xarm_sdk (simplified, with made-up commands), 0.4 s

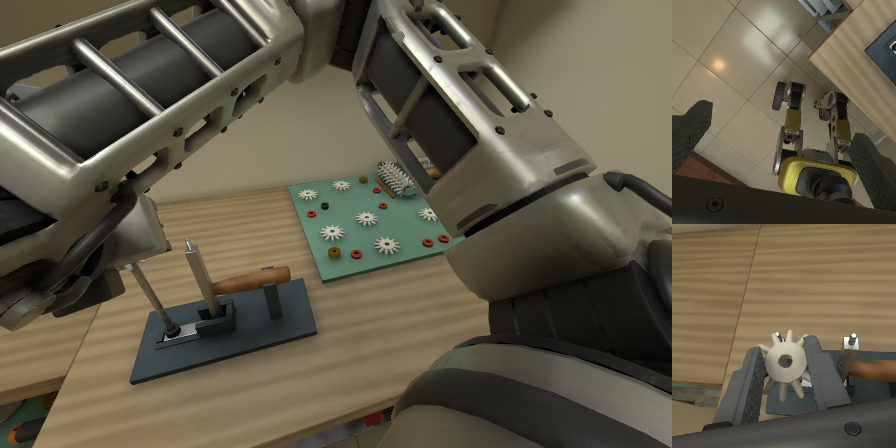R 411 -51 1083, 76 -20 -62, -25 -97 0, 32. L 365 234 1301, 0 0 -100, 0 -100 0, 110. Base. Head -46 37. Camera 101 -62 1270, 56 -57 -60, -72 -70 0
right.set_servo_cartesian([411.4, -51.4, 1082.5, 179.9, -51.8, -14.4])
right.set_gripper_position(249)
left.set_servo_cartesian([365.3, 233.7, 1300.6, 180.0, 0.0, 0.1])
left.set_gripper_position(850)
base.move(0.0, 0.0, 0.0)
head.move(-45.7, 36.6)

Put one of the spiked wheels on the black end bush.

right.set_servo_cartesian([410.5, -45.5, 1081.0, 180.0, -51.8, -13.9])
right.set_gripper_position(200)
left.set_servo_cartesian([365.3, 233.3, 1300.6, 180.0, 0.0, 0.1])
base.move(-0.1, 0.0, 0.0)
